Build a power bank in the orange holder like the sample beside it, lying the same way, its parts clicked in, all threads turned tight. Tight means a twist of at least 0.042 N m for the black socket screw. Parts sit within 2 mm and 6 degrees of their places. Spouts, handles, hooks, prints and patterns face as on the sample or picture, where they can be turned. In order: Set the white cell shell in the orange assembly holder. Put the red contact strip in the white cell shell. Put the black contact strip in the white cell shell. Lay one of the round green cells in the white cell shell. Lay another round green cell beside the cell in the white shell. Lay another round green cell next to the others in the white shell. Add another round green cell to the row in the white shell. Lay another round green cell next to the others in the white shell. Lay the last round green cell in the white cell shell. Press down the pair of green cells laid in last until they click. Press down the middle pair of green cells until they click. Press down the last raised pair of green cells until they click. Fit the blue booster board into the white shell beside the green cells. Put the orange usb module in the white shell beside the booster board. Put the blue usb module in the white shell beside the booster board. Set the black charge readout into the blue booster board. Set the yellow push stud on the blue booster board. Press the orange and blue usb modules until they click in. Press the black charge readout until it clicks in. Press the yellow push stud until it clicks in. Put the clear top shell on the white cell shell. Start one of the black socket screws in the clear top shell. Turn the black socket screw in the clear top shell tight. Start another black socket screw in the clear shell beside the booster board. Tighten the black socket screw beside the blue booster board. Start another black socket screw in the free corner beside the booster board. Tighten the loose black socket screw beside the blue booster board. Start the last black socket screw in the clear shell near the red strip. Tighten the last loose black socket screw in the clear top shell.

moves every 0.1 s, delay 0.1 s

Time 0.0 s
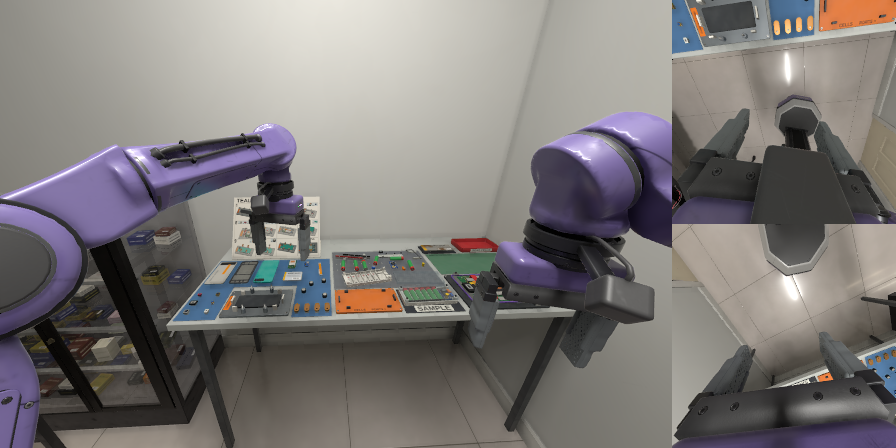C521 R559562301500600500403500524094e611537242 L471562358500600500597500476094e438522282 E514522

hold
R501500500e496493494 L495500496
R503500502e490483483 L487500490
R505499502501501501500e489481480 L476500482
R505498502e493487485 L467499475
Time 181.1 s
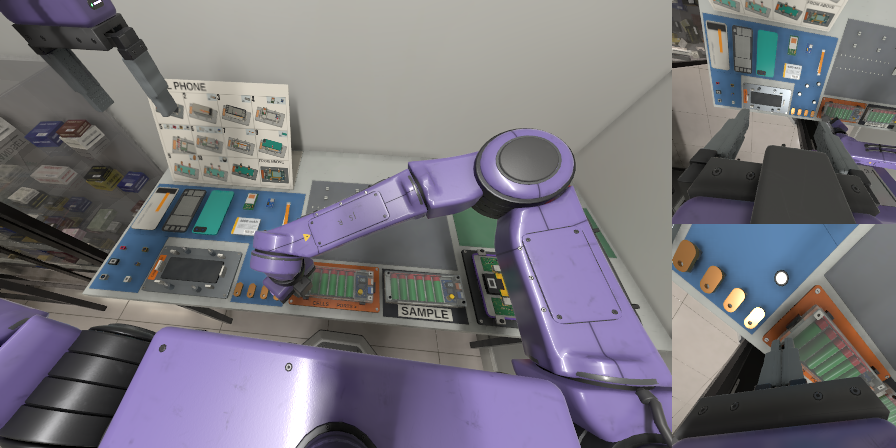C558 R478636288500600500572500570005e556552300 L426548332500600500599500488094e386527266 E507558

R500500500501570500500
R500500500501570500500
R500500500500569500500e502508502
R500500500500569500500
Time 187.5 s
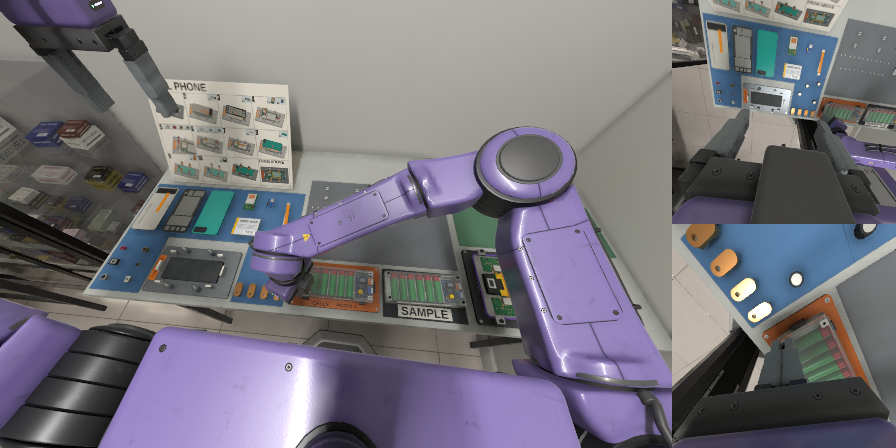C558 R478636288500600500564500577005e556552300 L426549332500600500599500488094e386527266 E507558

R500500500500569500500
R500500500500569500500
R500500500500570500500
R500500501500569500500e503508502
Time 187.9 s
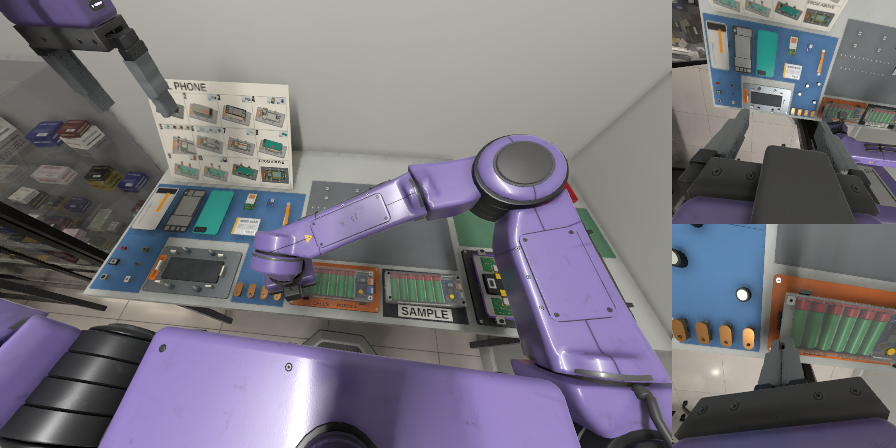C558 R478636288500600500599500512005e557554300 L426549332500600500599500488094e386527266 E507558

R500500501500569500500
R500500500500569500500
R500500500500568500500
R500500500500562500500
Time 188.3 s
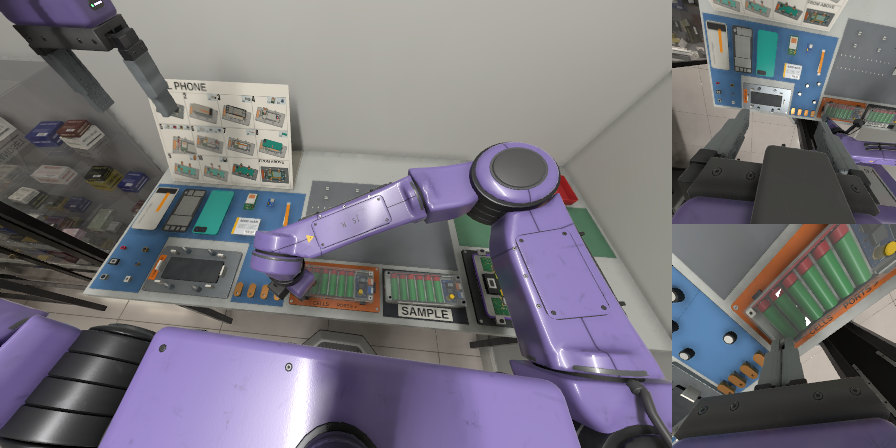C558 R478636288500600500566500424005e558559302 L426548332500600500599500488094e386527266 E507558

R500500500500553500500
R500500500500534500500
hold
hold
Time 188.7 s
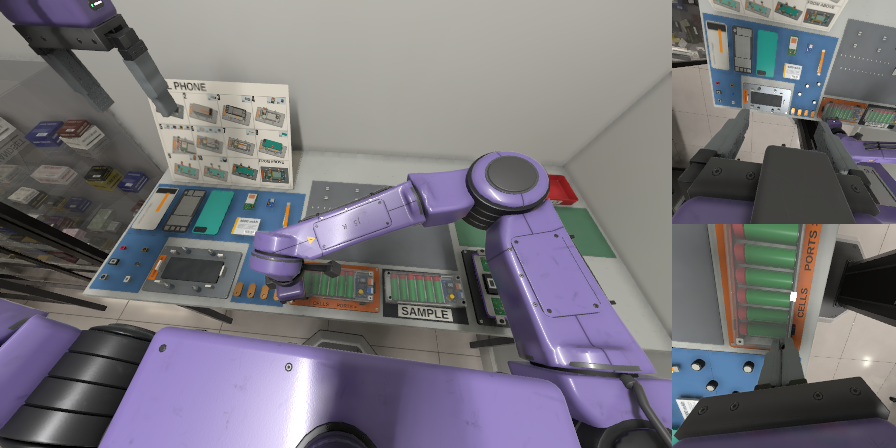C558 R478636288500600500515500401005e558562302 L426548332500600500599500488094e386527265 E507558

hold
R500500500500486500510e499493499
R500500500500469500507
R500500500500451500500
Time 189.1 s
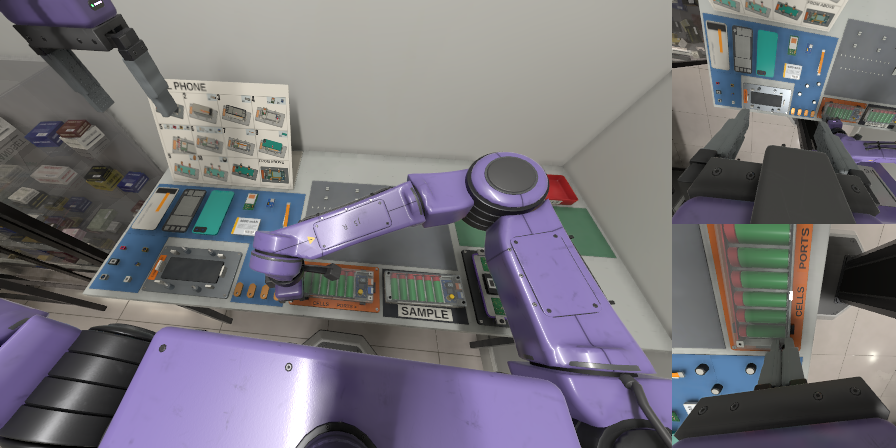C558 R478636288500600500515500401010e558561302 L426548332500600500599500488094e386527265 E507558

R500500500500440500500
R500499500500433500500
R501500500500431500500
R501500499500431500500
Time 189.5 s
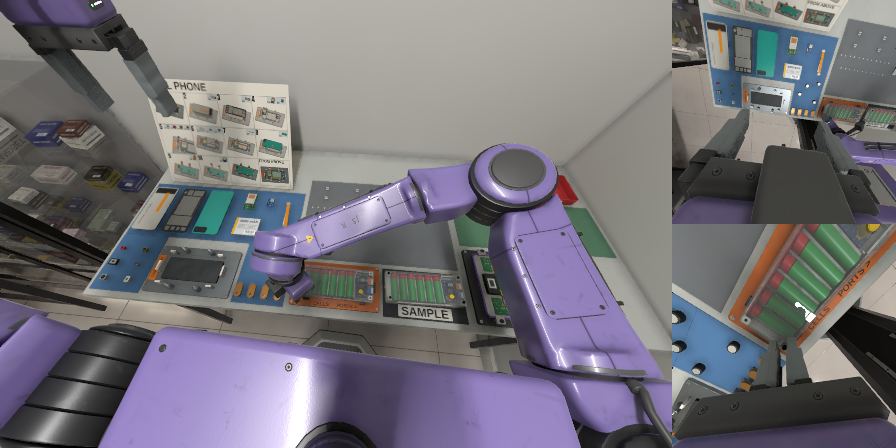C558 R478636288500600500582500442012e557556301 L426548332500600500599500488094e386527265 E507558

R500500499500431500500
R500499500500431500500
R500500500500431500500
R500500500500431500500
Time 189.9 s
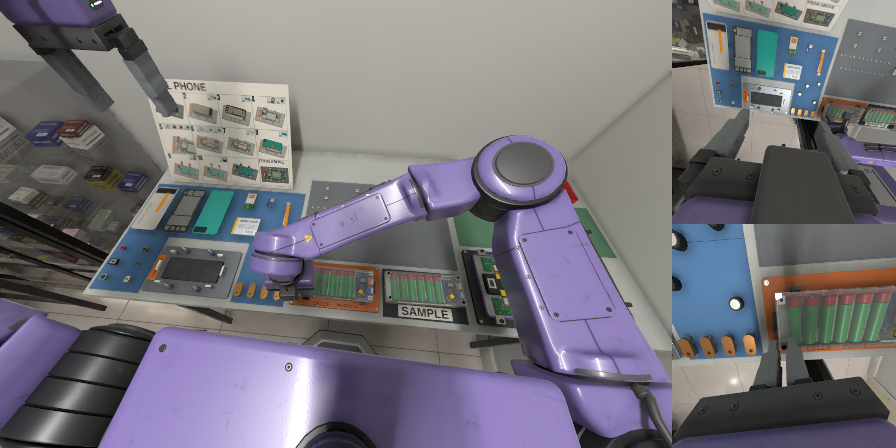C558 R478636288500600500597500525012e556553300 L426548332500600500599500488094e386527265 E507558

R500500500500431500500
R500500500500430500500
R500500501500430500500
R500500500500431500500e497490497
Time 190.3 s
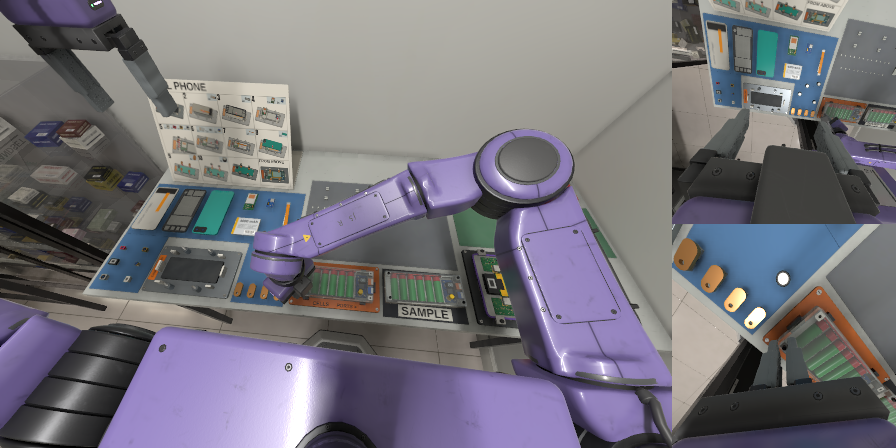C558 R478636288500600500543500590012e555551299 L426548332500600500599500488094e386527265 E507558

R500499500500431500500
R501499500500431500500
R500500500500431500500
R500500500500431500500
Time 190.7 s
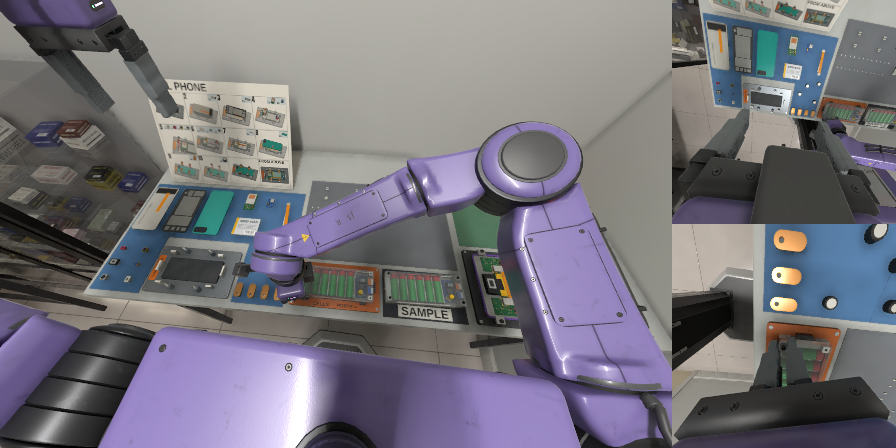C558 R478636288500600500459500591012e555548298 L426549332500600500599500488094e386527266 E507558

R500500500500431500500
R500500500500430500500
R500500500500430500500
R500500500500431500500
